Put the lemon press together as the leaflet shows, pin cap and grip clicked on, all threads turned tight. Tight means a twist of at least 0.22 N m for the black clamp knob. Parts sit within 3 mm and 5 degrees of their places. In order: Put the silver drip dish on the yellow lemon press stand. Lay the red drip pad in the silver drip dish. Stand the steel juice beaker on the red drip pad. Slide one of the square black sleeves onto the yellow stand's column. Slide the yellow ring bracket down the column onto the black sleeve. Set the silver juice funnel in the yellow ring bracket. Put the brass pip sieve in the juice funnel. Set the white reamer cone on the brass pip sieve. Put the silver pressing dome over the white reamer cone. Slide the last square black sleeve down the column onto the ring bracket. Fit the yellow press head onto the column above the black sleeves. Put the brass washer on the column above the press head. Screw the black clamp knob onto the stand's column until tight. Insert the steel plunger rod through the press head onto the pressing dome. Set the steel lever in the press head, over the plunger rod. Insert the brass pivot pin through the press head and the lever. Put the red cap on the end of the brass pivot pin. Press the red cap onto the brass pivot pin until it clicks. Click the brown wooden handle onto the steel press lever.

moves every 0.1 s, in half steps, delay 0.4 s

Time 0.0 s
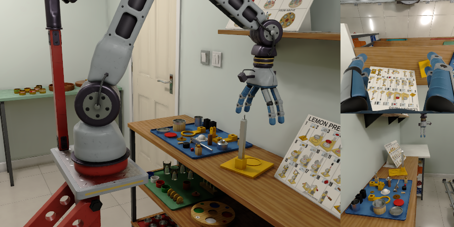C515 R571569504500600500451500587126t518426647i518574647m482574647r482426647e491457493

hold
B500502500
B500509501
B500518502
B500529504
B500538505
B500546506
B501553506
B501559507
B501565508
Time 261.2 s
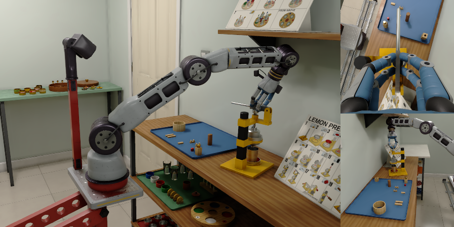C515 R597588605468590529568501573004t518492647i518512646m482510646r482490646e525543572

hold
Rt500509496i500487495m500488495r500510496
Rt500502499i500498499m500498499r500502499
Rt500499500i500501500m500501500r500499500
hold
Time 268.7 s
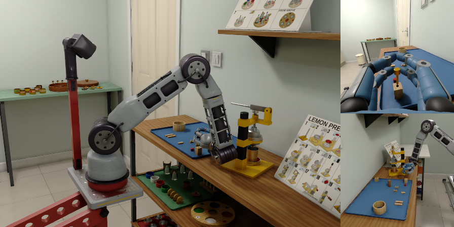C515 R540627630469502595595507531000t518493646i518506646m482513647r482485647e522539567

R555422467438528508500
R555420469439530504500
R559420467439534500500
R561418467439536493500
R568416471442534488500
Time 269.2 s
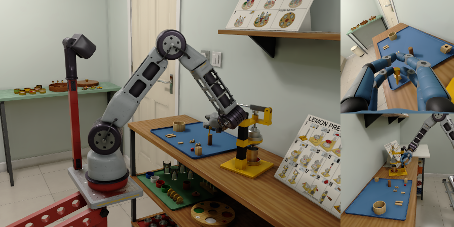C515 R552612623480545587595531506000t518493646i518506646m482513647r482485647e498517563

R582416479445530477500
R598424491446524468500
R611436506448516461500
R622454517454512458500
R629480526459508456500
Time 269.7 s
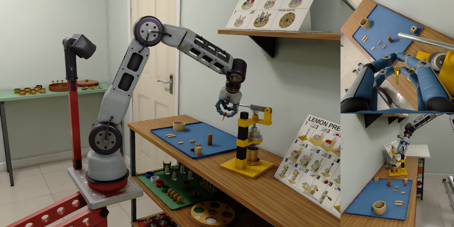C515 R568593613502583556591522465000t518493646i518506646m482513647r482485647e479507564

R627502526465510460500
R612526518473518473500
R592540506479528487500
R569546492483536507500
R553542482484538522500i500497498
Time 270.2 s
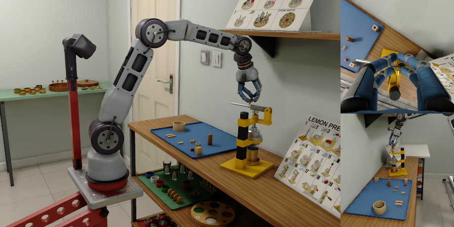C515 R593578613533592521585480451000t518493646i518506646m482513647r482485647e484510573

R535530479485532526500
R521518485490522522500
R508508493493512512500
R503504497
hold
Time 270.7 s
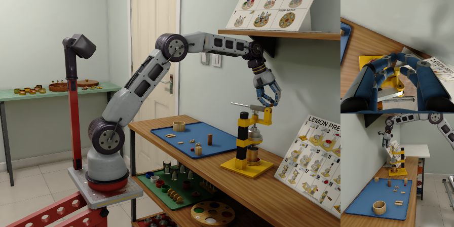C515 R618585613542591491570462440000t518493646i518506646m482513647r482485647e504525584

R499500498500500500500
R500500500
R498500499500502500500i500496499
R496500495497504503500
R496498493497504503500
hold
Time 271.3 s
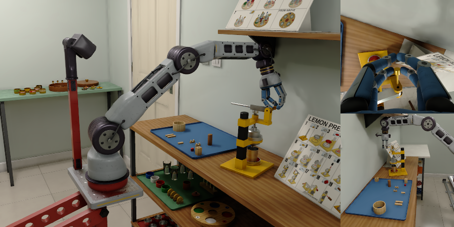C515 R621588610531593482567465434000t518493646i518506646m482513647r482485647e514535587

hold
hold
hold
R499500498
R496500493
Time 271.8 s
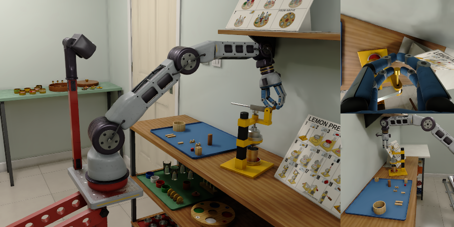C515 R620587609529594480566465433000t518493646i518506646m482513647r482485647e514536587

R490500488
R488500487
R487500485
R482500481
R476498476
R479500479
R485500486499500502500
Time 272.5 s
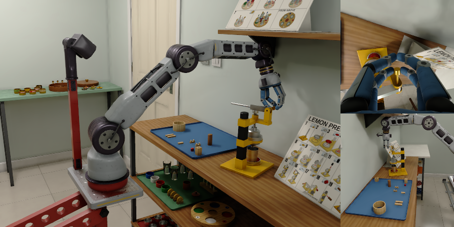C515 R619587607529594480566465433000t518493646i518506646m482513647r482485647e512533586

hold
Rt500501501i500499501m500501502r500499502
Rt500502501m500499502r500501502
Ri500499500m500498501r500502501
Ri500498499m500496500r500505500
